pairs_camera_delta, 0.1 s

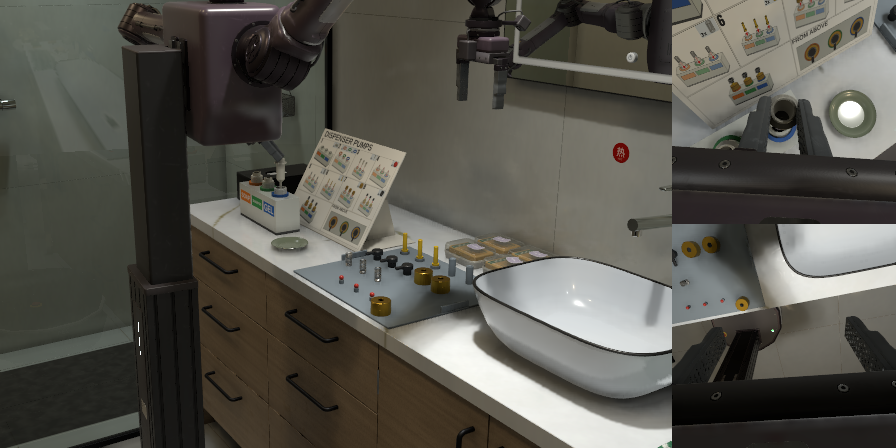R 282 -247 1659, 0 96 29, 44 26 -86, 110. L -166 -197 2436, 64 75 17, -8 28 -96, 23. Base. Camera 746, 0 -96 -29

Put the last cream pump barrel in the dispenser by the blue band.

R: position x=+0 y=+0 z=+0 | L: position x=+0 y=+20 z=+6 rotation rx=+0.2 ry=-0.1 rz=-0.1 grip=-5 | base forward=+0 left=+0 turn_left=+0.0
